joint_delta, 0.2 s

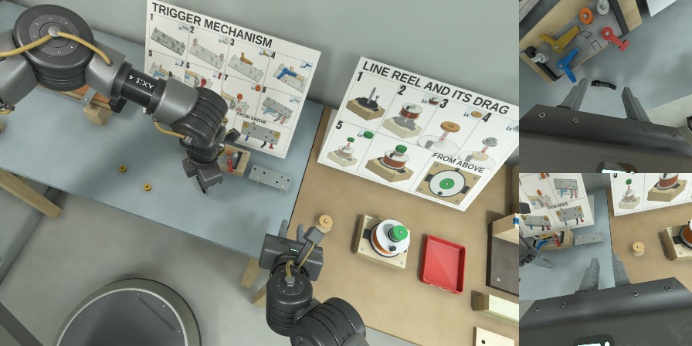R joints 72 56 -97 127 -25 -46 -77, 538 -221 146, 69 32 -65, 42 -91 0, 24. L joints 86 -3 -115 70 -68 7 -40, 533 27 41, -5 2 -100, -42 -91 0, 62. Torso joints 830. Base. Camera 309 -231 843, 37 18 -91, 61 -79 9

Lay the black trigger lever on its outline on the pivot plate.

R500500500499501500499500 L496498498494502500497500 B500500500
